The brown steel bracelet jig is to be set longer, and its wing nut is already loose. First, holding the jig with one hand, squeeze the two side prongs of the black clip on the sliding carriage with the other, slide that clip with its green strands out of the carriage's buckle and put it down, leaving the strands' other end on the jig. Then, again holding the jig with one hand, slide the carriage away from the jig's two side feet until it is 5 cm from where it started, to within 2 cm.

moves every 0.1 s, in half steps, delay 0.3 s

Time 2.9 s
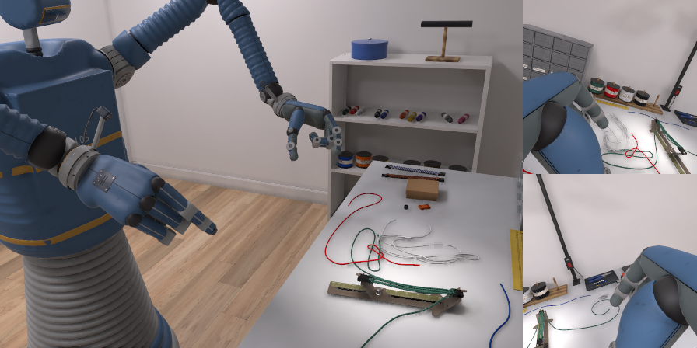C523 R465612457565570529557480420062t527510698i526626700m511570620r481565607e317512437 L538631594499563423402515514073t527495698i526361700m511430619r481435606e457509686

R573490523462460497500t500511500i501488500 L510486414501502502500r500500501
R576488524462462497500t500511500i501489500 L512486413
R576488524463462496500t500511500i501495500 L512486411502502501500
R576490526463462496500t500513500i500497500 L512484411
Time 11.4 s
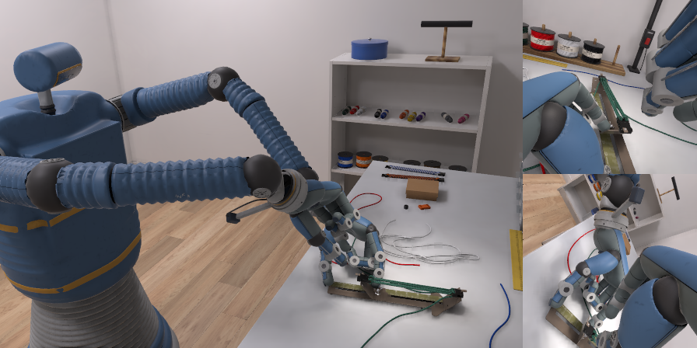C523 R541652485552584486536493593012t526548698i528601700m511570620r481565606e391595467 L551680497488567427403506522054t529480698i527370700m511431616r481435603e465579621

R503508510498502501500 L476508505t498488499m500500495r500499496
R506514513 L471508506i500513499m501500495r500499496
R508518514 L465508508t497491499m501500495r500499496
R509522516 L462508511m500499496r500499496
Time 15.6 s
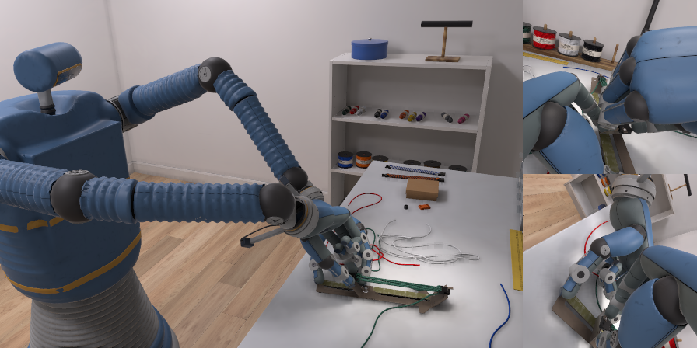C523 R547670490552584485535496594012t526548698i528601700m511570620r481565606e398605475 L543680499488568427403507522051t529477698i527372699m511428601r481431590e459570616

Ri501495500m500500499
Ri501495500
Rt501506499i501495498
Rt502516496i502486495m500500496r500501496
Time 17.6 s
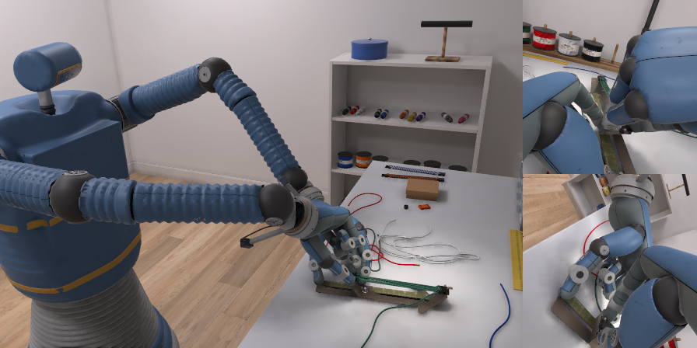C523 R547670490553584485536494593003t526554697i531594699m511572601r481569590e398605474 L543680499488568427403507522052t529478698i527372699m511428601r481431590e459571616

hold
R492512502t506521494
hold
hold
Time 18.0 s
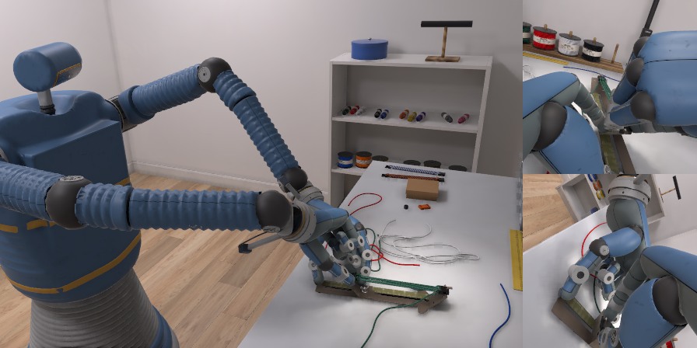C523 R546671489555583489535489593003t524554697i530594700m511572601r481569590e396607471 L543680499489568427403507522052t529478698i527373699m511428601r481431590e459571616

R492514502
R492516502e512528521 Lt496489499i501510500
Re515528523
hold
hold
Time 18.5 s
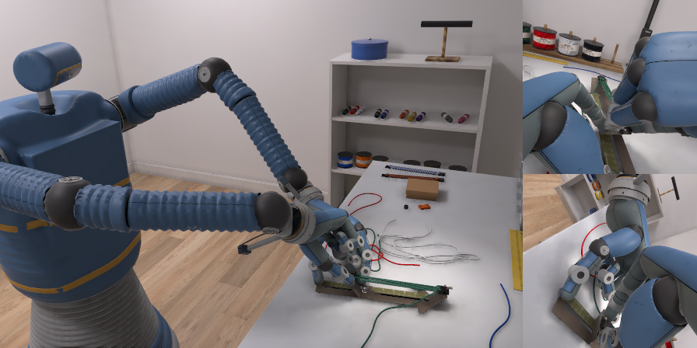C523 R546671489555583489535489593003t524555697i530594700m511572601r481569590e396607471 L543680499489568427403507522052t529478698i527373699m511428601r481431590e459571616

hold
R492516502508500500500
R492514500514500498500t507521494 Lt496489499
R493514506
R497514511508498498500t505521493 Lt496490499
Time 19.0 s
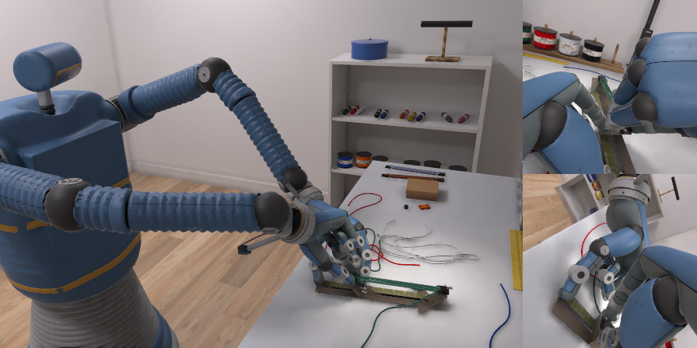C523 R546671489555583489535489593003t524555697i530595700m511572601r481569590e396608471 L543680499489568427403507521052t529478698i527373700m511428601r481431590e459571616

R499514517494498502500
R499516519483498507500 Lt496491499i500508499
R496514514481498507500
R493514506 Li500507499
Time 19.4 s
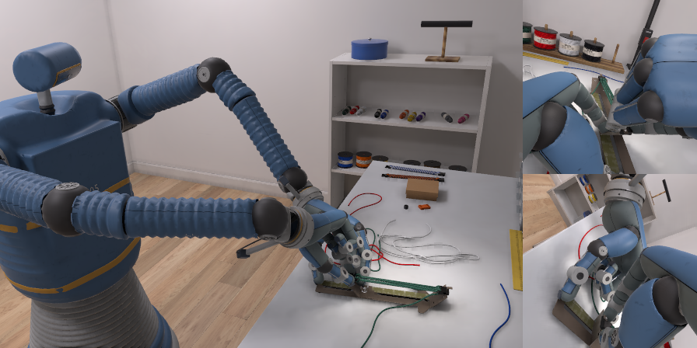C523 R546671489556583493535483592003t523555696i531595700m511572601r481569590e395610470 L543680499489568427403507521051t529478698i527373700m511428601r481431590e459571616

R492516500
L494508502
Lt497489499i501509500
hold
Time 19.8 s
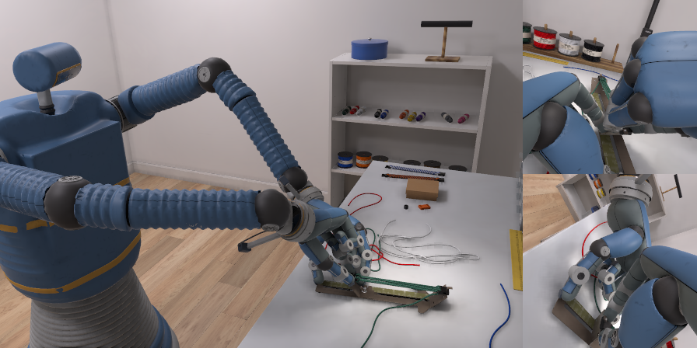C523 R546671490554583487536492593003t524554697i530594700m511572601r481569590e396606472 L543680499489568427403507522051t529478698i527373699m511428601r481431590e459571616

R494516502 L497508503
hold
hold
R494508502 Lt498490499i500509499
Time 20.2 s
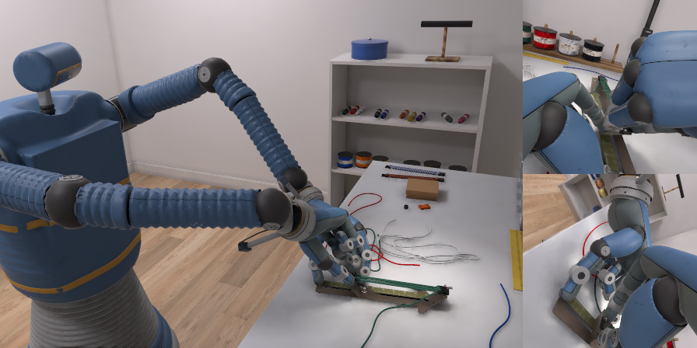C523 R546671490554583487535492593003t524554697i530594700m511572601r481569590e396607472 L543680499489568427403507521051t529478698i527374700m511428601r481431590e459571616

R496500499497498503500t503517495i502483494
R496498499t501506499i501494499 Lt497490499i500508499
Rt500499500i500501500 Lt497490499
Rt500498500i500502500
Rt500497500i500502500
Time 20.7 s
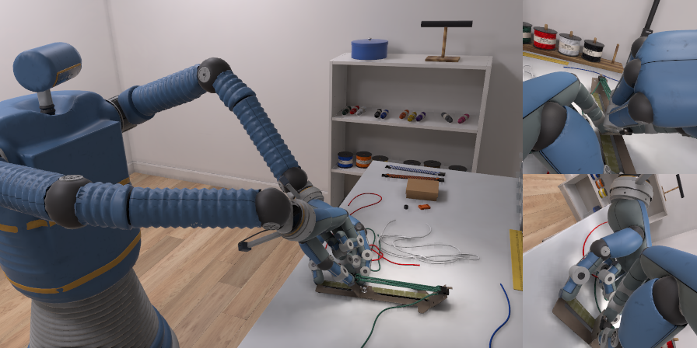C523 R546671490554583487535492593003t524554697i530594700m511572601r481569590e396606472 L543680499489568427403507522051t530478698i527374700m511428601r481431590e459571616

Ri500501500 L494508502
hold
R496496501t500501500
R500496500498500499500
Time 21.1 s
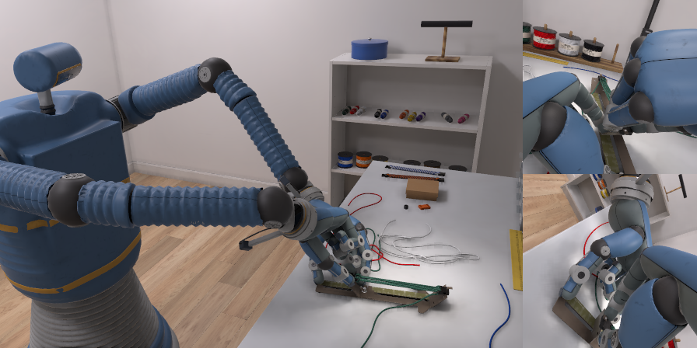C523 R546670489553584487535493594007t524551697i530597700m511572601r481569590e397606473 L544680499489568427403507522051t530479698i527374699m511428601r481431590e459571616

R506498498495500491500
R512500497493500483500i500500499
R512504497491500476500
R509504495492500473500
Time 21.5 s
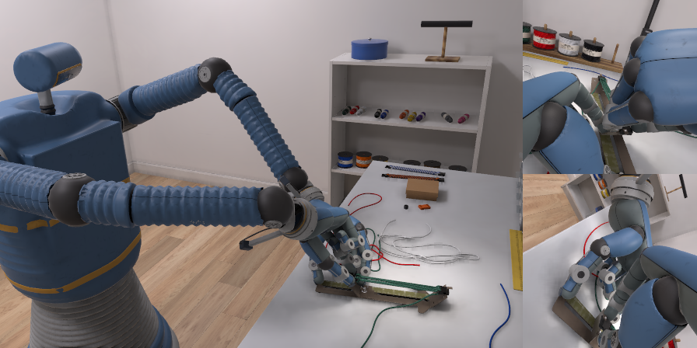C523 R547670489554583486534493594008t524551697i530597700m511572601r481569590e397606473 L544680499489568427403507522051t530479698i527374699m511428601r481431590e459571616

R504502499494500479500
Ri500499500
Lt497489499i500509499
Rt502501500i499499500m500498518r500496516
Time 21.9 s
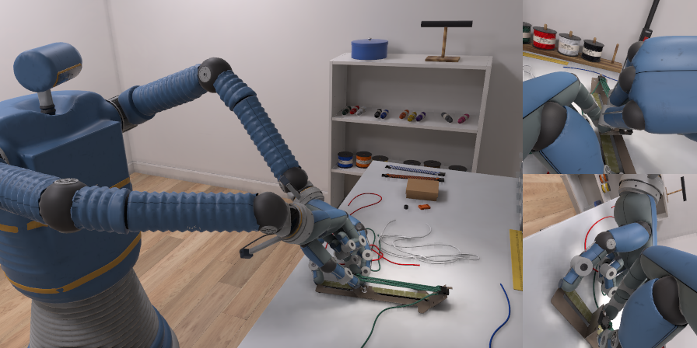C523 R549671488562577483534494594008t524551697i530598699m511572601r481569590e394607469 L543680499489568427403507522051t530478698i527374699m511428601r481431590e459571616

Rt503511498i501490497m500498515r500496513
Rt503519495i502482494m500500505r500499505 Li500509500
Rt502513497i502488496m500500495r500500495
Rt501507498i501493498r500501495
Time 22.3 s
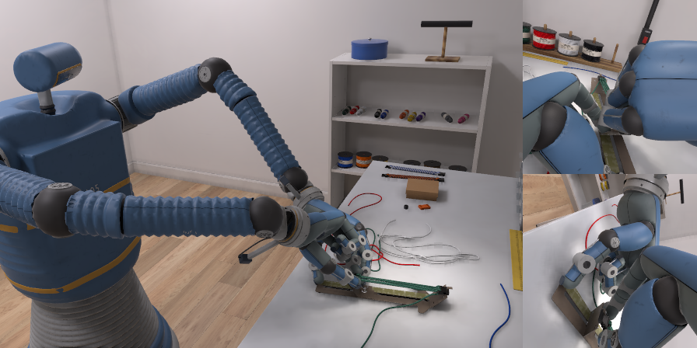C523 R550671488565574482534493594006t526552697i529598699m511569615r481565602e392608466 L543680499488568427403507522051t530478698i527374699m511428601r481431590e459571616

Rm500500495r500501496
R498496501m500500495r500501496 Lt497490499i500508499
R502496499t501508498i501492498m500500495r500501496
R508496498m500500495r500501496 Lt497491499i500507499
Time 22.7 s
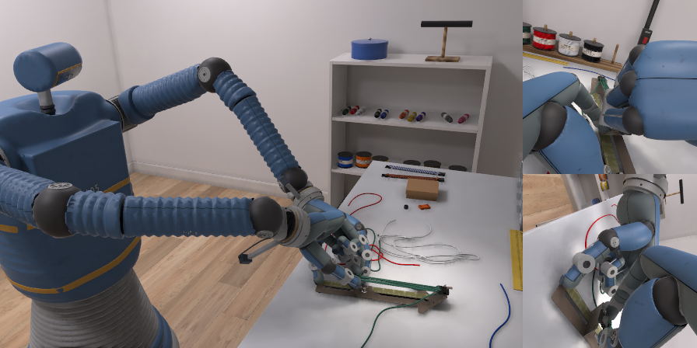C523 R550671488565574482534493594005t526553697i529597699m511570609r481566596e392608466 L544680499489568427403507522051t530479698i527374700m511428601r481431590e459570616

R513496496 Li500507500
R519496493t500511497i501489497m500502498r500502498 Li500508500
R523496491t499513496i502486496m500502499 Lt498489499i501511499
R523498491t499515496i502484495 Lt498488499i501513499
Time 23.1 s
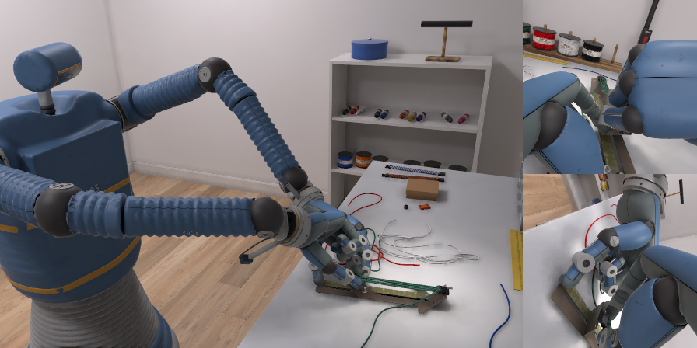C523 R550671488565574482534493594005t526553697i529597699m511570603r481567592e393608466 L543680499489568427403507522052t530479698i527373699m511428601r481431590e459571616

Rt499517495i503482494 Lt497485499i501517499
Rt503517496i503484495 Li501515499
Rt504517495i502485495 Li501514499
Rt504519494i502483494 Lt498487499i501512499
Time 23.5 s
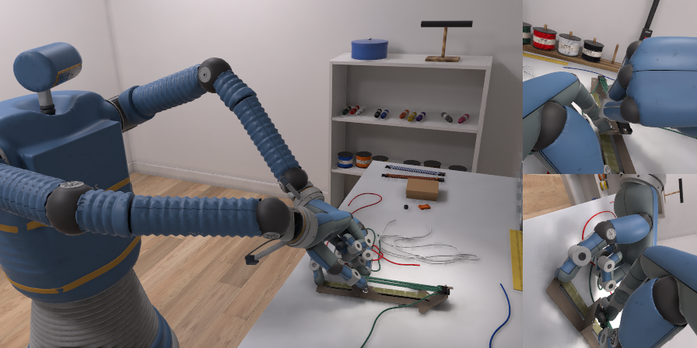C523 R554671487565574483533493594002t524555696i530594698m511572601r481569590e397610473 L544680499489568427403507522051t530478698i527373700m511428601r481431590e459571616

R498498499t504521493i502482494 Lt497489499i500511499
Ri503482494 Lt497490499i500510499
hold
Rt505520494 Lt497491499
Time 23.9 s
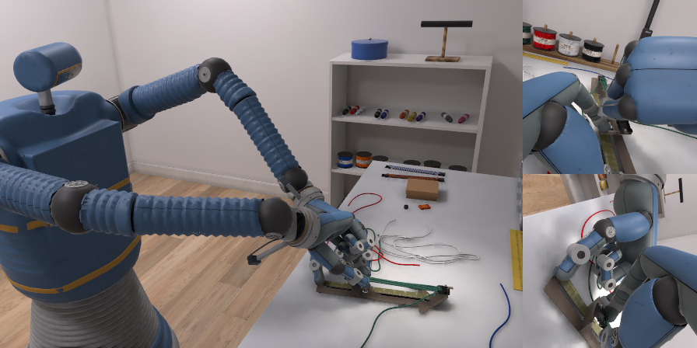C523 R555671487565574483533493594001t524556696i530593698m511572601r481569590e397610473 L544680499489568427403507522051t530478698i527373700m511428601r481431590e459571616

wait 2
Rt504517495i502485495m500500502r500499501
Rt503506499i500495499m499498508r500497507 Lt497490499
Rt503495501i499506502m499498514r500500510
Rt503492501i499509502m499499514r500497513
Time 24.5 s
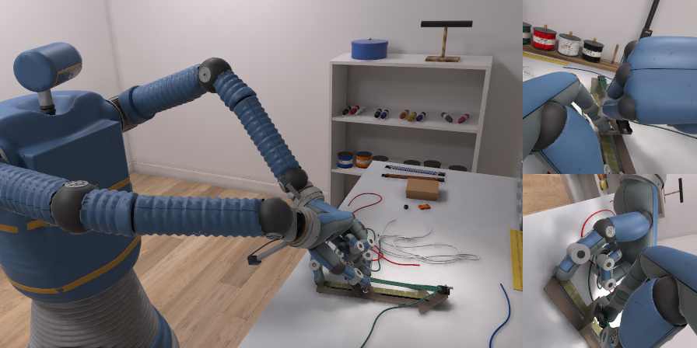C523 R555671487565574483533493594000t524556696i530593698m511572601r481569590e397610473 L544680499489568427403507522051t530478698i527373700m511428601r481431590e459571616

Rt503492502i499509502r500498510
Rt501495501
R493492506501500502500t500499500i499506501m500500502
R493482506502500506500
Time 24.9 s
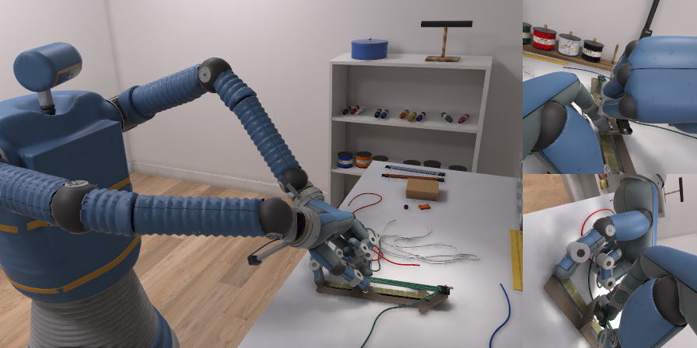C523 R555671486565574482534493594008t526550697i529598699m511570617r481565603e398610474 L544680499489568427403507522051t530478698i527373700m511428601r481431590e459571616

R486472510501502510500i498506501
R479462512502502514500
R467462516503504516500
R459468516503504516500e506482507
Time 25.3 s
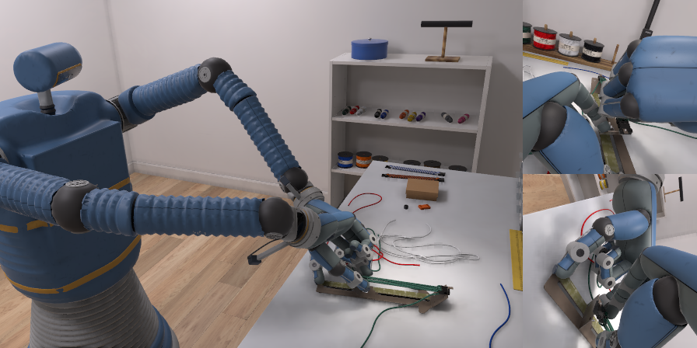C523 R555670486563576483534493594012t527548698i528602700m511570620r481565607e398610475 L544680499489567427403507522051t530478698i527373700m511428601r481431590e459571616

R459476516503504516500i500498500
R462484513504504513500i500497499
R473488508503502512500
Ri500498500
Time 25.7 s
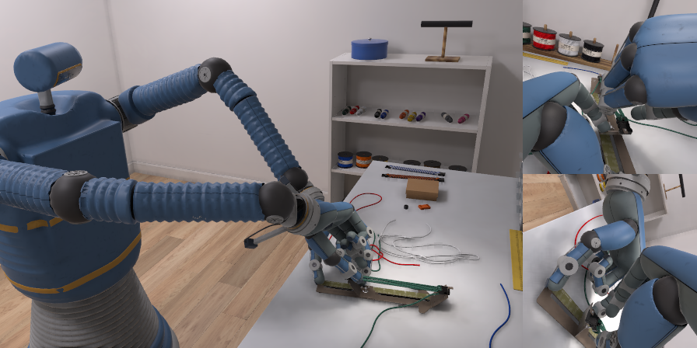C523 R551666488557580483536494593014t527548698i528605701m511570620r481565607e398605474 L544680499489568427403507522051t530478698i527373700m511428601r481431590e459571616

R489494505i500499500
R493496504i501499500
hold
hold
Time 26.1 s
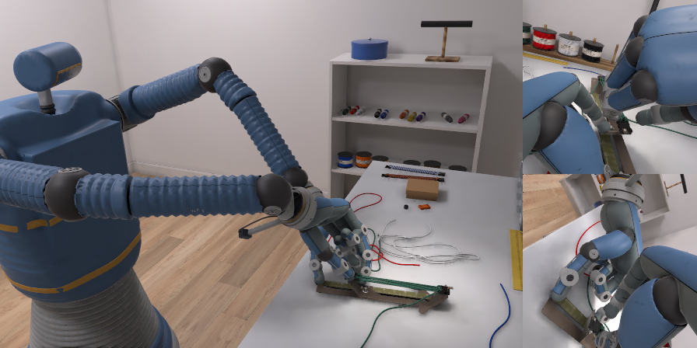C523 R547665489552584483537495593012t527548698i528602700m511570619r481565607e397602473 L544680499489568427403507522051t530478698i527373700m511428601r481431590e459570616

R496498501i499500500
R502506499498500494500
R508516498497498488500
R509526495496496485500
R509530495494496481500
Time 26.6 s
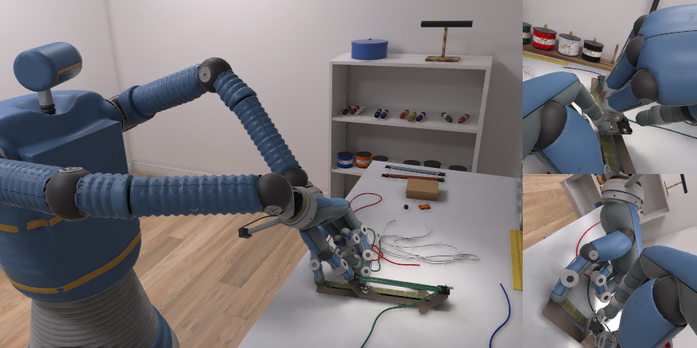C523 R547665489552584483537495593012t527548698i529601700m511570619r481565607e397602473 L544680499489568427403507522051t530478698i527373700m511428601r481431590e459570616

R505528496497496482500
R499524498497496482500
hold
R496504501
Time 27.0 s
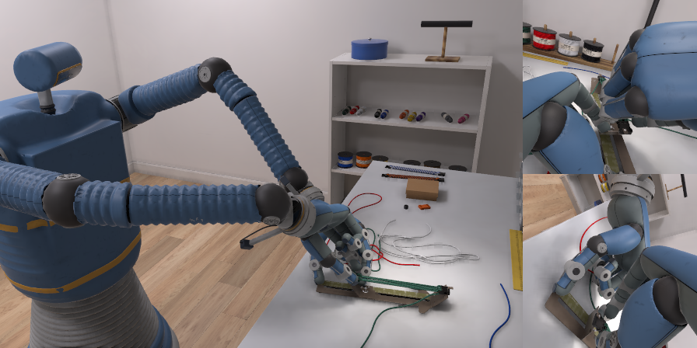C523 R549669489559579482535494593012t527548698i528602700m511570619r481565607e395606469 L544680499489568427403507522051t530478698i527373700m511428601r481431590e459570616

R496498501i501500500
Rt500503500i501496500
Rt500504500i501495500
Ri500495500
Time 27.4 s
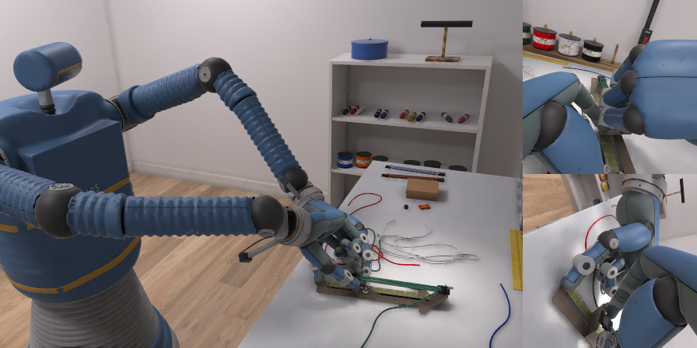C523 R550671488564575483534493594012t527548698i529602700m511570619r481565607e393608466 L544680499489568427403507522051t530478698i527373700m511428601r481431590e459570616

Rt499503501i499500500
Rt500503499i500495498m500500499r500500499
Rt501513496i502485495m500500496r500500495
Rt502521493i504477492m500499495
Rt502523493i504476492m500499495r500500495
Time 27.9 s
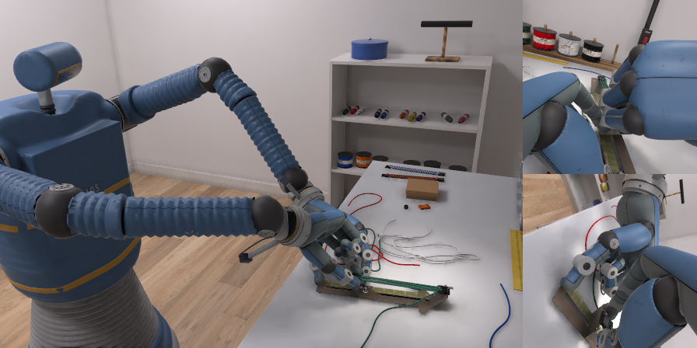C523 R550671488564575483534493594007t526551698i529598700m511570619r481565607e393609466 L544680499489568427403507522051t530478698i527373700m511428601r481431590e459570616

Rt502523493i504476492m500500495r500500495
Rm500500495
Rm500500495r500501496
Rm500500495r500501496
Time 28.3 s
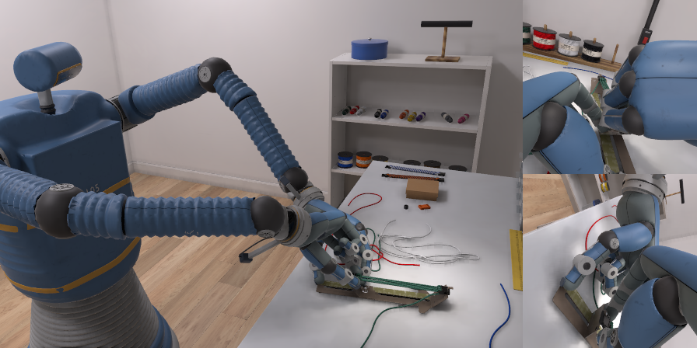C523 R550672489564575483534493594004t527553697i529596699m511569614r481565601e393609466 L544680499489568427403507522051t530478698i527373700m511428601r481431590e459570616

Rm500500495r500501496
Rm500500495r500501496
hold
Rm500501497r500502497
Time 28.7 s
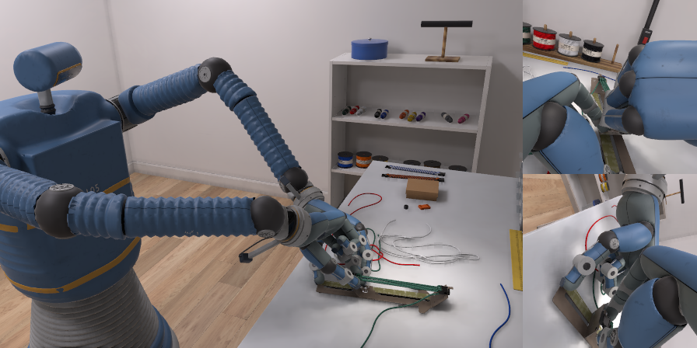C523 R550672489564575483534493594004t526553697i529596700m511570607r481566595e393609466 L544680499489568427403507522051t530478698i527373700m511428601r481431590e459570616

hold
Rm500502498
hold
R498496501
R500496500
R502496499
R504496499
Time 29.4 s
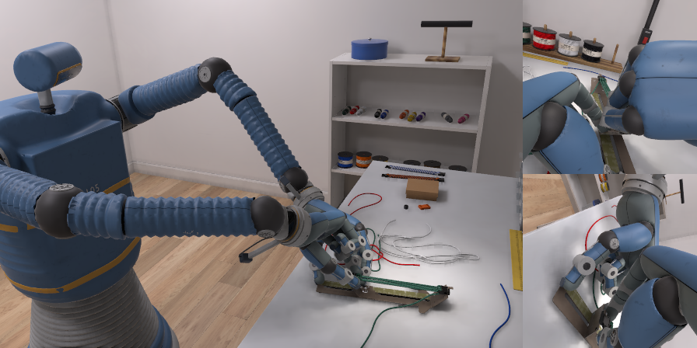C523 R550672489564575483534493594005t526553697i529596700m511572601r481568590e393609466 L544680499489568427403507522051t530478698i527373700m511428601r481431590e459570616

R504496499 Li501511499
R505496496
R507496496 Lt497489499i501512499
R509496495 Lt497488499i501514499
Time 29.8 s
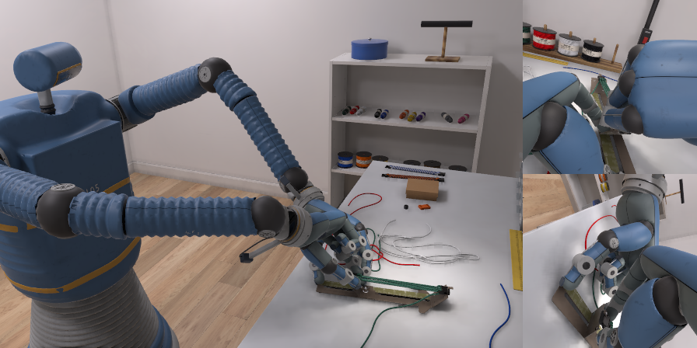C523 R550671488563575483534493594005t527553698i529596700m511572601r481568590e393609467 L544680499489568427403507522051t530478698i527372700m511428601r481431590e459571616

R509496495
R509496495 Li501515499
Lt497488499i501516499
hold
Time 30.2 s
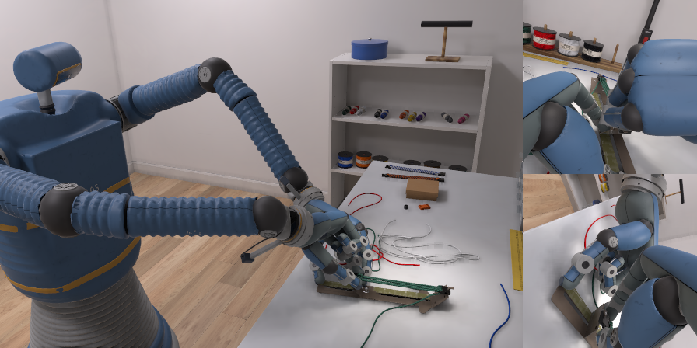C523 R551671488563576483533493594005t527553698i530596700m511572601r481568590e394609469 L544680499489568427403507522051t530477698i527371700m511428601r481431590e459571616

Lt497487499
Li501518498
hold
Lt497484498i502522498
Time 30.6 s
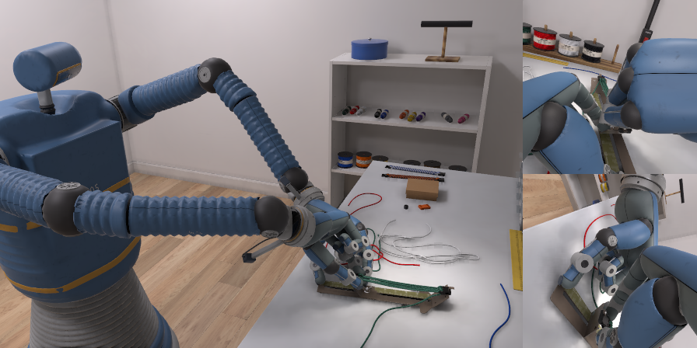C523 R551671488563576483533493594005t528553698i530596700m511572601r481568590e395610470 L544680499489568427403507521051t530477698i527370700m511428601r481431590e459571616

Lt498476496i503529496m500500501
R505496496 Li503530496
R507496496 Li502529496
R509496495 Lt497479497i502527497m500500499
hold
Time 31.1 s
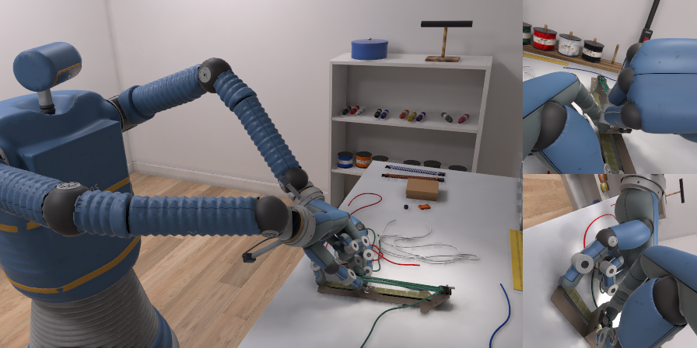C523 R551671488563576483533493594005t528553698i530596700m511572601r481568590e395610470 L544680499489568427403507521050t530475698i527371700m511428602r481431590e459571616

R509496495 Lt497481497i502525497
R510496493 Lt497482497
R510496493 Lt497483497i502525497
R512496492
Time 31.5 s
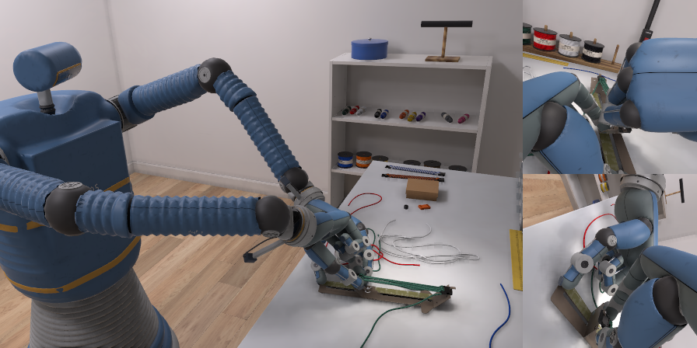C523 R552671488563576483533493594005t528553698i530596700m511572601r481568590e396610471 L544680499489568427403507521049t529475698i527370700m511428601r481431590e459571615

R512496492
hold
Lt498482497i503528497
Lt498482497i503530497
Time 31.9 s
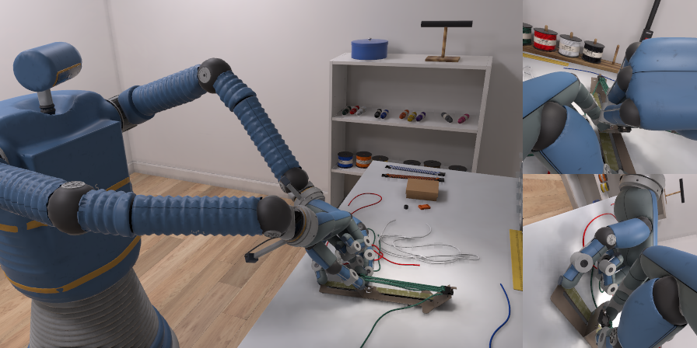C523 R553671488563576483533493594005t529553698i530596700m511572601r481568590e397610473 L545680499489568427403508521049t529474698i527369700m511428601r481431590e459571615

hold
Lt497481497
Li502531496
Lt497483498i502530497
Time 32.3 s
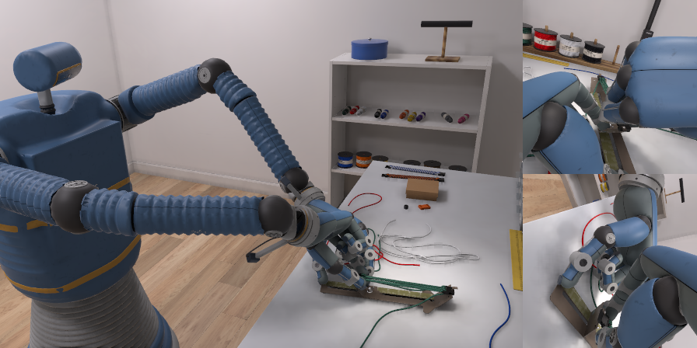C523 R553671488563576483533493594005t529553698i530596700m511572601r481568590e398610474 L545680499490567427403508521049t530473698i527368700m511428601r481431590e459571615

R499496496 Lt498486498i502527497
R491496498 Lt498488499i502525498
R485496500 Lt497490498i501523498
R482496501 Lt497492499i501521499
R482496503 Li501520499
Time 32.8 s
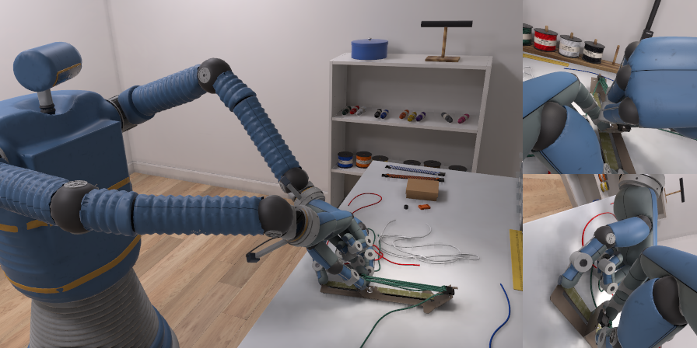C523 R553671488563576483533493594005t529553697i530596700m511572601r481568590e397610473 L545680499490568427403508521048t529473698i527368700m511428601r481431590e459571615

R482496503t502517495i503482494 Lt497493499i501519499
Rt501506498i501493498 Lt497493499i501517499
Rt501499500i500501500 L487510504t497493499i501515499
Rt501498500i500502500 L488510503t497493499i501514499
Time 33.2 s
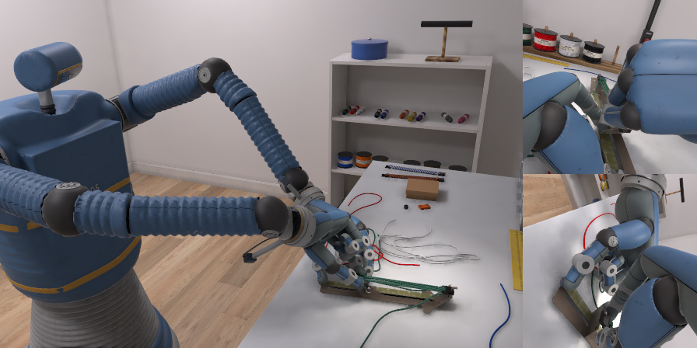C523 R552671488564575483534493594005t527553697i529596700m511572601r481568590e394609468 L545680499489567427403508521049t529474698i527370700m511428601r481431590e459570615

Rt501497500i500502500 Lt497494499i501513499
hold
hold
R496496501i500500499 L488510501
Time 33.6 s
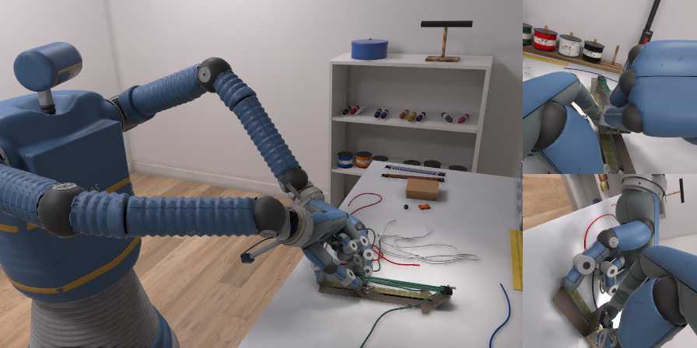C523 R551671488564575483534493594009t528551697i529600700m511572601r481568590e393609467 L544680499489568427403508521049t529475698i527371700m511428601r481431590e459570615

R496494501t500501500i500499499 Lt498493499i501514499
R494486502499500504500
R493476504500502508500
R489468505503502512500 L482508503
R483466507504502513500 L478508504
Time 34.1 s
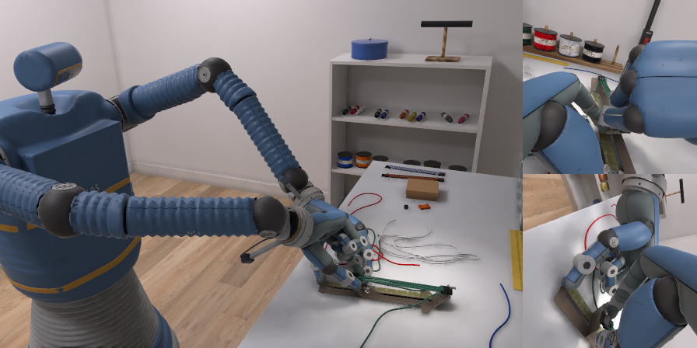C523 R551671488564575483534493594011t528549697i529600699m511572601r481568590e393609468 L544680499489568427403507521050t529475698i527371700m511428601r481431590e459570615

R479468506504502515500m500499502r500499502 L469510507
R476472509504502515500t499499500i499501500m500498508r500498508 L462510507t497492500i500515499
R472478510504502513500m500499506r500496510 L455510509
R469482509504502513500i499501501m500499511r500497510 L453510509
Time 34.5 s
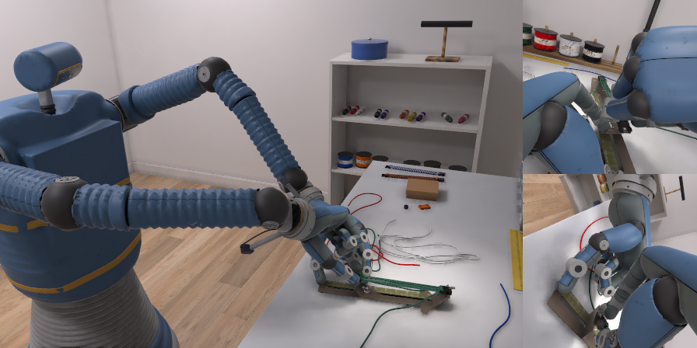C523 R549668489558580484535494594010t528550697i529600699m511572601r481568591e395605470 L543680499489567427403508521049t529475698i527370700m511428601r481431590e458569615

R469484509504502513500m500500507r500499507 L451510512
R469486509504502515500m500501506r500500505 L451510512
R470488511504502515500m500500504 L453510511
R470490511503502516500t499499501m500500504r500500502 L457510510t497495499i501515499
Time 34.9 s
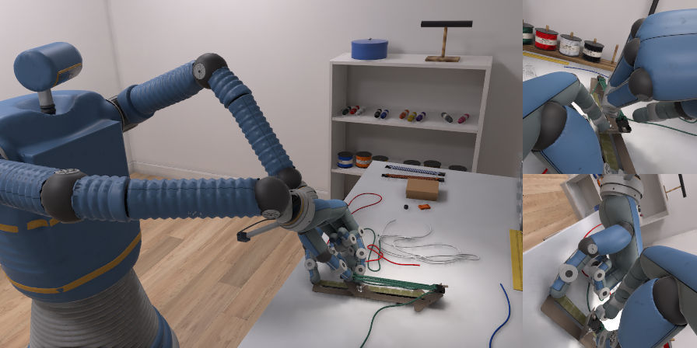C523 R545665490552584485536494593011t527549697i528601700m511570613r481564603e395601470 L539680500490567427403508521048t529474698i527370700m511428601r481431590e455566612

R469492509502502514500m499500503 L461510509i501514499
R472492510504502513500m499500503 L467510508t497496499
R475496507504500513500
R477496507504500513500m500500501 Lt497495499i501516499
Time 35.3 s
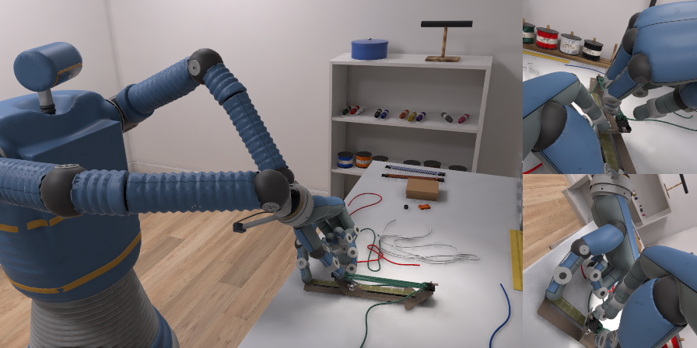C523 R540664491545588487537495593012t526548698i528601700m511570618r481564606e395599471 L534680502490567427403508521048t529473698i527370700m511428601r481431590e452562611

R481498506503500512500 L490510501t497494499i501517499
R483498507503502510500 L498510499t497493499
hold
Lt498492499
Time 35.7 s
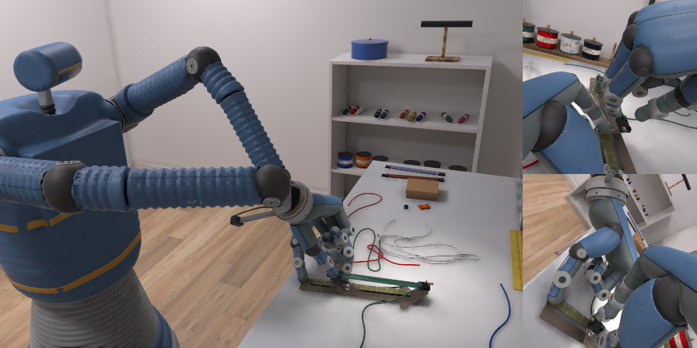C523 R537664492540591488538495593011t526548698i528601700m510570620r481564606e396598472 L532680502490568427403508521049t529474698i527370700m511428601r481431590e452561610

R494498502499500502500 L494510500
Lt498491499i501512499
Lt498492499i501511499
Lt497492499
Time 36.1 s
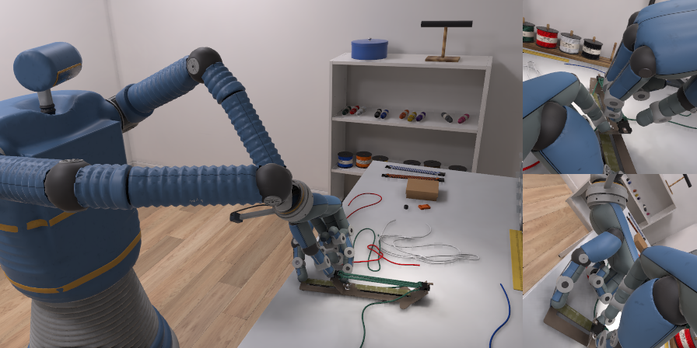C523 R536664493537592489539496592011t526548698i528601700m511570620r481564606e397598474 L533680502489568427403508521050t529476698i527372700m511428601r481431590e452562611

R495496504 Li500510499
hold
hold
R496506501500498500500
R496516501
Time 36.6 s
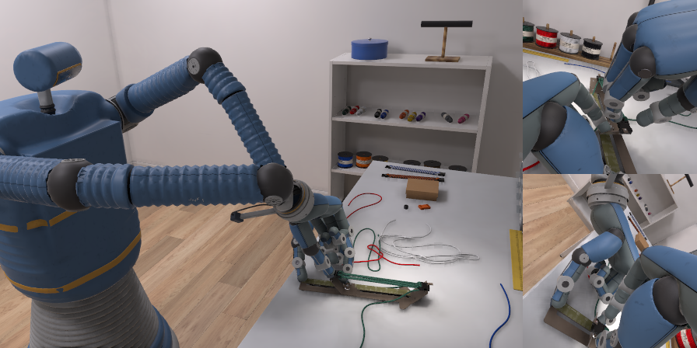C523 R536665493536593489538496592011t526548698i528601700m511570620r481564606e398598475 L533680502489568427403507522051t529477698i527373700m511428601r481431590e453562611

R499524502500496500500
R497528503500494500500
R497522503
R494516502498496501500
R494508502
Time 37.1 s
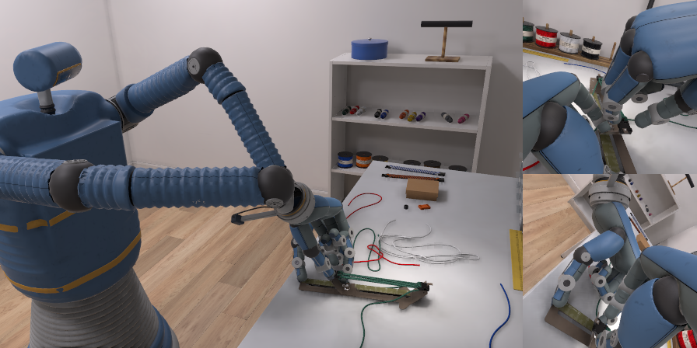C523 R536667493536593489537496593011t526548698i528601700m511570620r481564606e399600477 L533680502489568427403507522051t529478698i527373700m511428601r481431590e453562611

R495504504498498501500
hold
Rt500506500i501494500
Rt500502500
